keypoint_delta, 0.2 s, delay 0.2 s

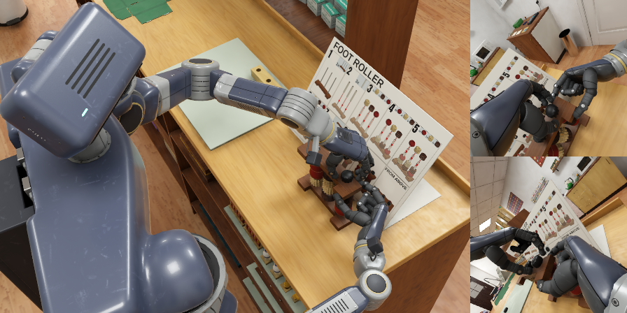R 170 976 660, -52 0 86, 86 0 52, 33, tips 15 13 124, 15 78 125, 6 45 63, -10 43 56, -22 42 51. L 164 950 689, -1 100 -1, -100 -1 3, 37, tips 15 -21 124, 24 -72 125, 6 -73 125, -10 -40 66, -22 -39 59. Base. Camera 1972, -8 78 62, 100 10 0

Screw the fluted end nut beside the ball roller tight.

R500500500513501508486500492t501531493i504470492m500500500r500500500l500500500 L501500500523500462478500541t500496500i500503500m500504500r500500500l500500500 B500500500
